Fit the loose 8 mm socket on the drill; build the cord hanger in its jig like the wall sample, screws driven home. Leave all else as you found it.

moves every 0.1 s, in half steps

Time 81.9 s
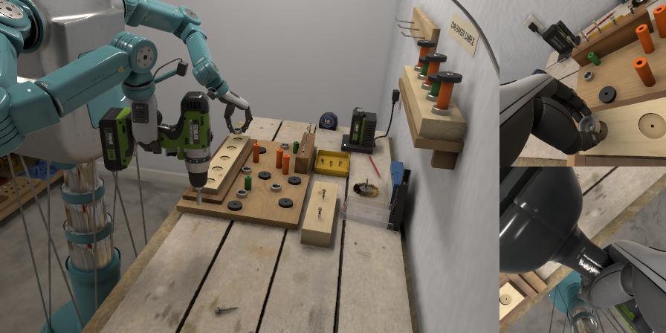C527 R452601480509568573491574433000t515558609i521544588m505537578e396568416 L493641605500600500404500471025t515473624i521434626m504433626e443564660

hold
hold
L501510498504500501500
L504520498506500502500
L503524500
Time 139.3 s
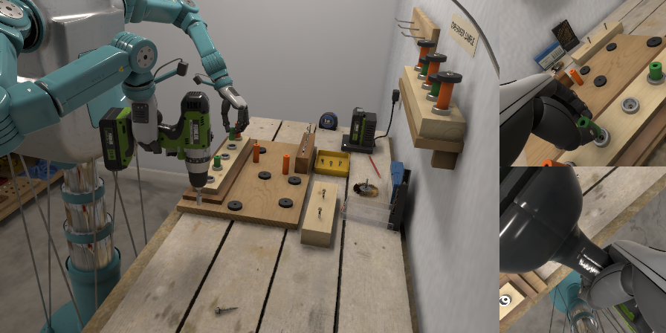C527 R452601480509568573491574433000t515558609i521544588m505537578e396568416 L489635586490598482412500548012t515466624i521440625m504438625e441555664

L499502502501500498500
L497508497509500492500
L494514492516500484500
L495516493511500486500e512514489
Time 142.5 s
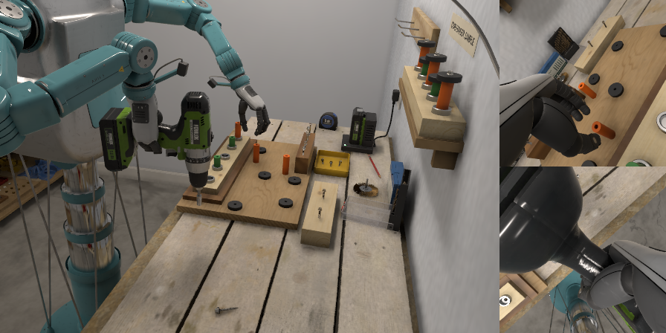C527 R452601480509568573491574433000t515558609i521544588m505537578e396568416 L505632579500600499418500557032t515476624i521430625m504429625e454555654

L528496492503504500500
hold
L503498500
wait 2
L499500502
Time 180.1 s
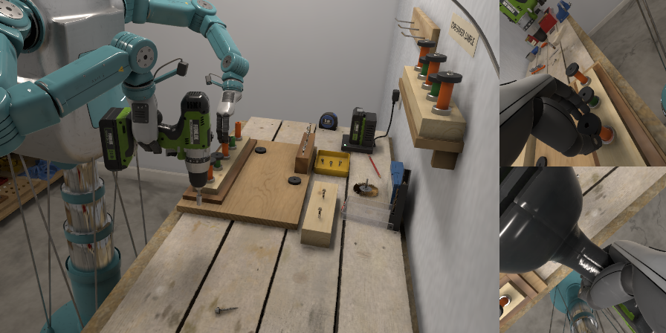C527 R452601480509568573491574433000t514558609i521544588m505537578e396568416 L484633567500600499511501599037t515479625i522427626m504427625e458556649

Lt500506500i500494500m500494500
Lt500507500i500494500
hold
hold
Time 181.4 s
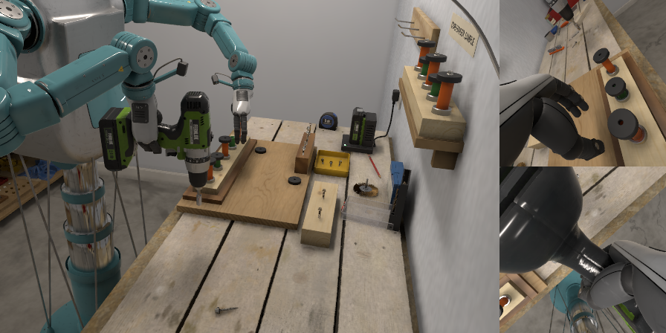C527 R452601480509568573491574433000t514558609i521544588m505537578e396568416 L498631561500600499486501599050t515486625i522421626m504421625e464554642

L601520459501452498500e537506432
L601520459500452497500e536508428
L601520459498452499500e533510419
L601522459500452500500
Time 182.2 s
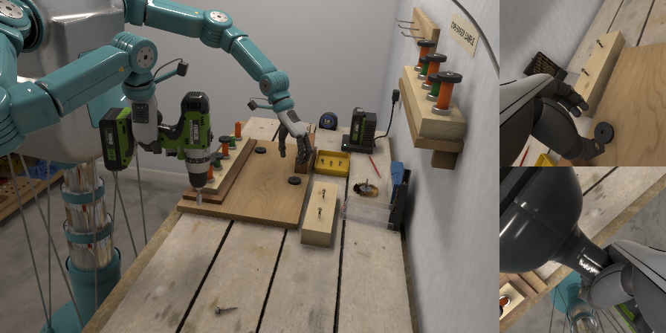C527 R452601480509568573491574433000t514558609i521544588m505537578e396568416 L535640545499600500430500572050t515486625i522421626m504421625e474561610

L513518497501490498500
hold
hold
hold
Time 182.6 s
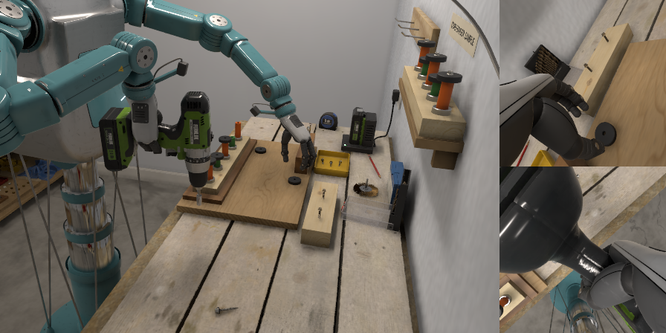C527 R452601480509568573491574433000t514558609i521544588m505537578e396568416 L537642544500600500427500569050t515486625i522421626m504421625e474562607

L499506502
L499516502
L500530500
L502540501
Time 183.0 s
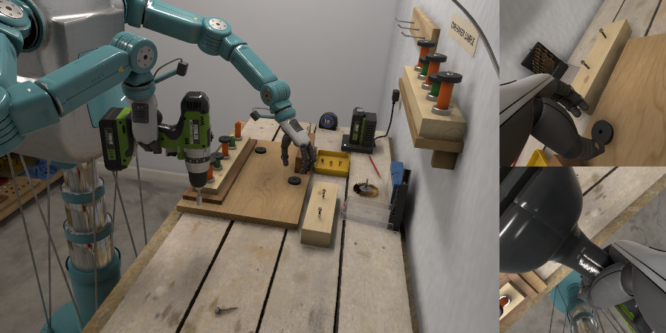C527 R452601480509568573491574433000t514558609i521544588m505537578e396568416 L537647545500600500427499569050t515486625i522421626m504421625e474565606

L499546502
L499546502
L499536502
L500522500
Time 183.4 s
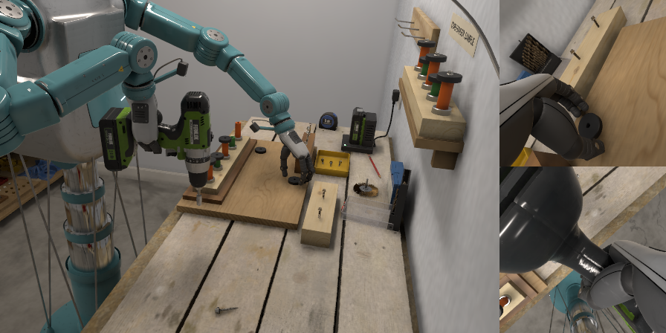C527 R452601480509568573491574433000t514558609i521544588m505537578e396568416 L537655545500600500427500569050t515486625i522421626m504421625e471572601

L500510500
hold
Li499499500
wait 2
Lt500492500i500506500m500506500
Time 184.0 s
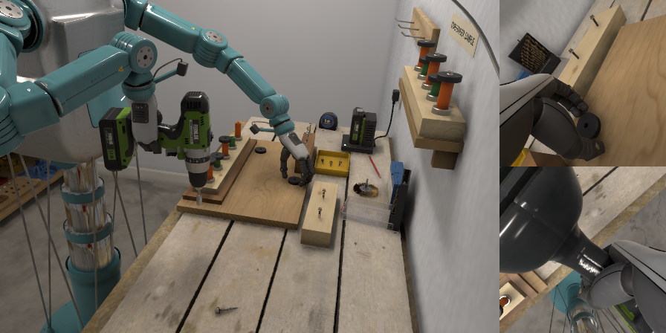C527 R451601480509568573491574433000t514558609i521544588m505537578e396568416 L537656544500600500427500569050t515486625i521421625m504421625e471573600

Lt500488500i500512500m500511500
Lt500488500i500512500m500511500
Lt500494499i500504499m500502500
Lt501488497i500505498m500502499
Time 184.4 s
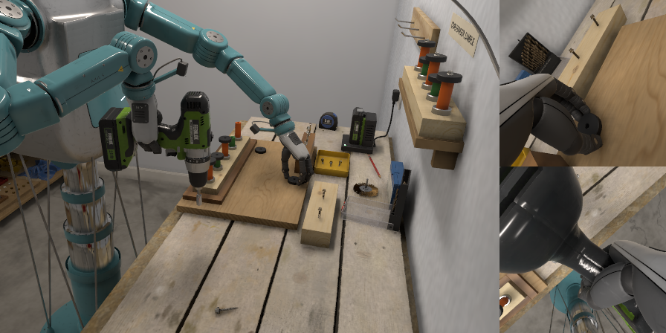C527 R451601480509568573491574433000t514558609i521544588m505537578e396568416 L537656545500600500427500569035t515478625i521429625m504429626e471573600

Lt501483496i500508498m500503498
L497494503t501485496m500504498
L495480503500502500500t501485496i499510498m501506498
L486464514498504499500e516458544
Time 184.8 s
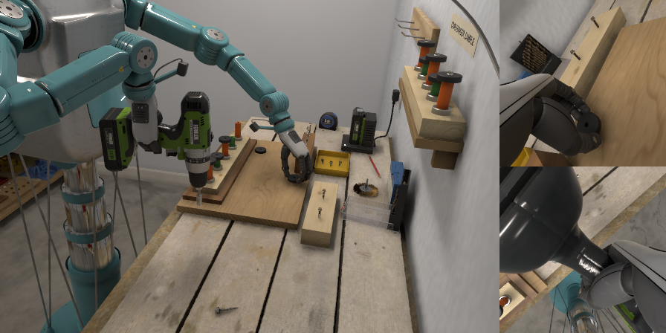C527 R452601480509568573491574433000t514558609i521544588m505537578e396568416 L537654545500600500428500569033t516476624i521428625m504428625e471572602

L466454529498508499500m501507499
L445454548500510500500
L428460560500510500500
L418466568499510502500
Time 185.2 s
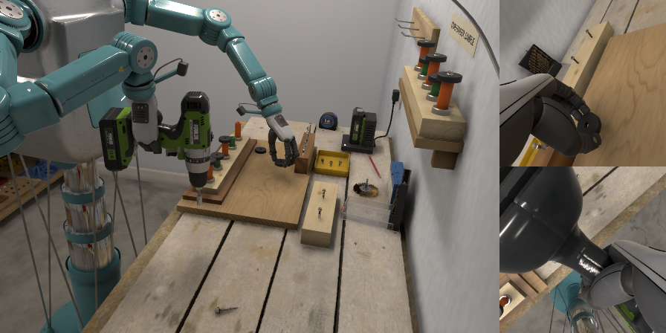C527 R452601480509567573491574433000t514558609i521544588m505537578e396568416 L525645555501600500433501574033t516476624i521429625m504428626e473560620

L416468568499512502500
L416468568500512503500
L418468568502512501500
L418468568500512500500
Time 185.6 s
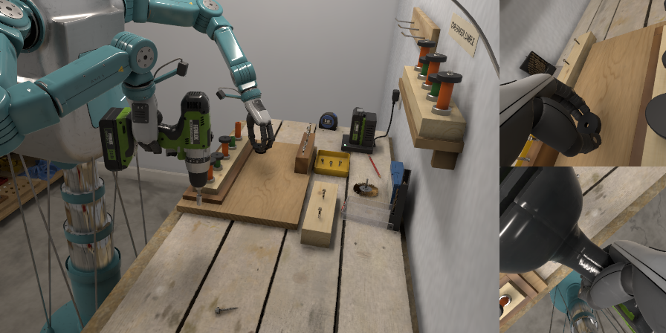C527 R452601480509567573491574433000t514558609i521544588m505537578e396568416 L508638569501600500439500579033t516476624i521429625m504428626e464554641

L418468568499512502500e444468581
L423470566500512503500
L430474559502510501500
L442478548500508500500
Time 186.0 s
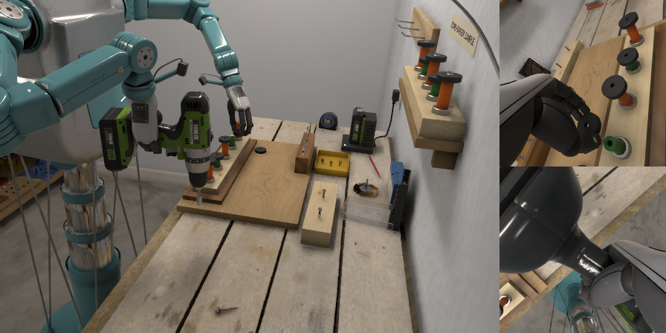C527 R452601480509568573491574433000t514558609i521544588m505537578e396568416 L495633581500600500445500583033t516476624i521429625m504428626e452549657

L459484534500506500500
L476492519500504503500
L491496508
hold
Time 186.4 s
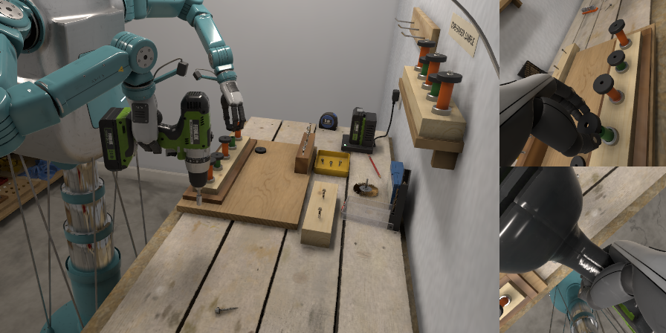C527 R452601480509568573491574433000t514558609i521544588m505537578e396568416 L489631586500600500447500585033t516476624i521429625m504428626e446548662

hold
hold
L499514502499500494500t500485497i500510498m500507498
L497528500498500490500
L497528500
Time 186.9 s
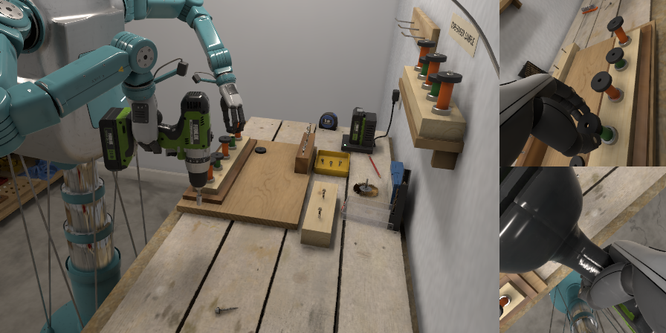C527 R452601480509568573491574433000t514558609i521544588m505537578e396568416 L489634586503600499447502585033t515477624i521429625m504429626e446549662

L499522502498500496500
L499516502
L499512502
L499510502
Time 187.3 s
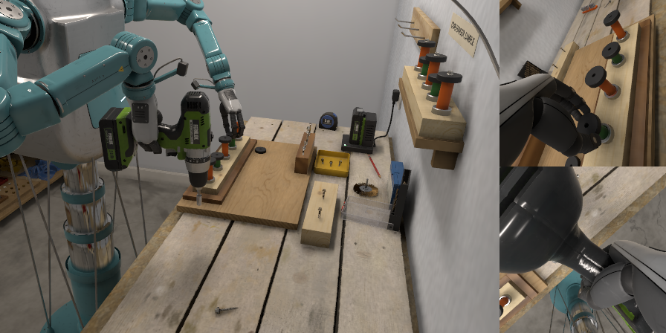C527 R452601480509568573491574433000t514558609i521544588m505537578e396568416 L489637586505600499447504585033t515477624i522429625m504429625e446551661

L499508502
hold
L499502502
hold
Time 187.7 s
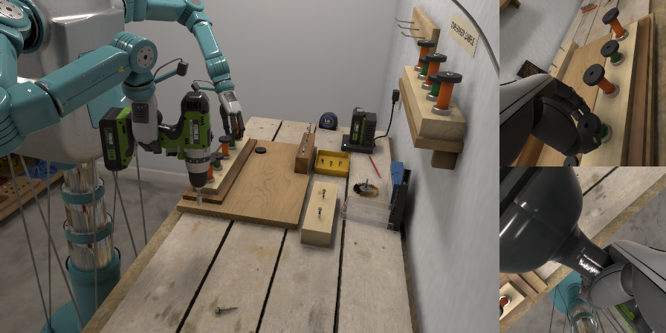C527 R452601480509568573491574433000t514558609i521544588m505537578e396568416 L489639586505600499447504585033t515477624i522429625m504429625e446552661

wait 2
Lt500492499i500505499m500503499
Lt501500500i500501500m500501500
Lt500501500i500499500m500499500
Lt500501500i500498500m500498500
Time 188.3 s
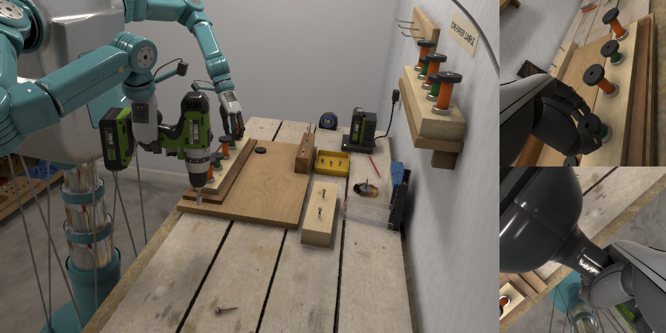C527 R452601480509568573491574433000t514558609i521544588m505537578e396568416 L489639586505600499447504585035t515478625i522429625m504429626e446552661

Lt500501500i500497500m500497500
Lt500502500i500497500m500497500
Lt500507500i500493500m500493500
hold
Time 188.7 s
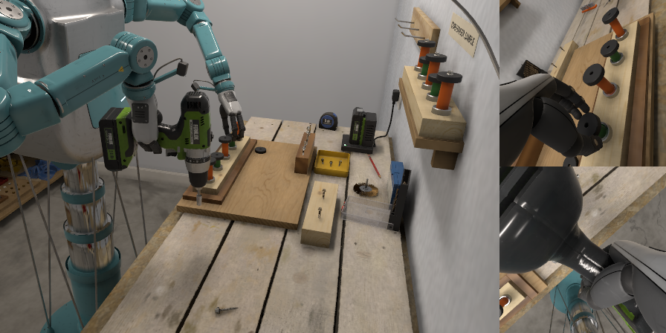C527 R452601480509568573491574433000t514558609i521544588m505537578e396568416 L489639586505600499447504585040t515480625i522425625m504425626e446552661

Li499496500
hold
hold
hold
L500492503500504500500
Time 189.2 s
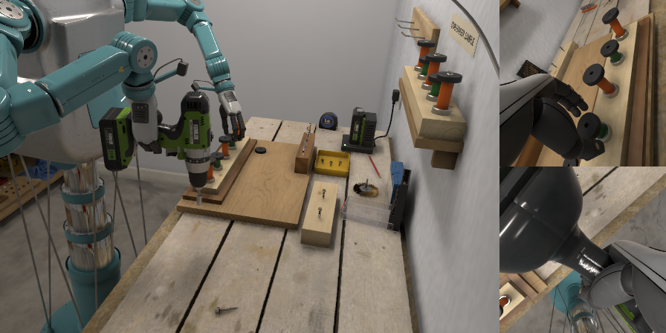C527 R452601480509568573491574433000t514558609i521544588m505537578e396568416 L489639586505600499448503585051t515486625i521420625m504420626e446552661

L503476503500512500500
L511468509502518501500
L524472518503522503500e511474493
L535476521502524501500e507488495
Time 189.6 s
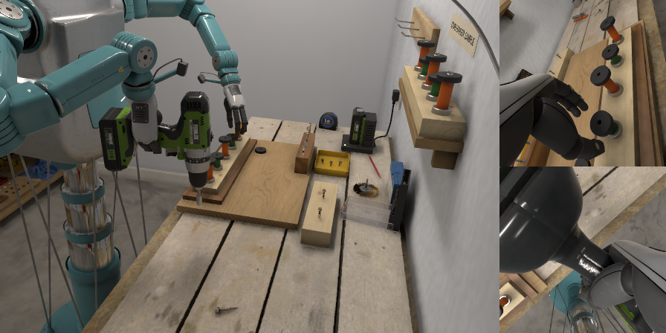C527 R451601480509568573491574433000t514558609i521544588m505537578e396568416 L492633588504600500459502591051t515486625i521420625m504420626e447547661

L542480524500528503500e508502494
L554494532500536503500e513524487
L566506539500542503500
L569524542500544503500
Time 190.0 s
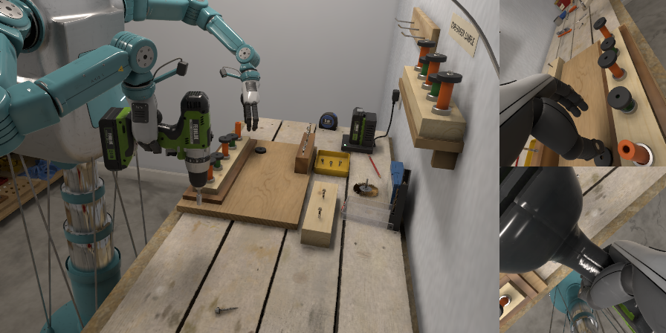C527 R452601480509568573491574433000t514558609i521544588m505537578e396568416 L505633595501600500484501599051t515486625i521420625m504420626e451551658

L566540536502544501500
L547546525502538501500
L523542513500528500500
L506528508501516498500
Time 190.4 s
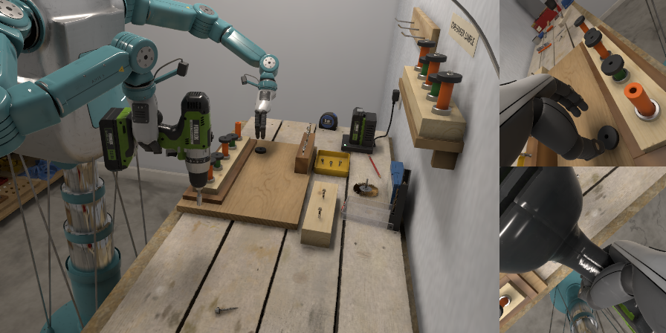C527 R452601480509568573491574433000t514558609i521544588m505537578e396568416 L513642599499600499509501600051t515486625i521420625m504420626e460560646

L501512506
L500502503
hold
L499500502500500500500
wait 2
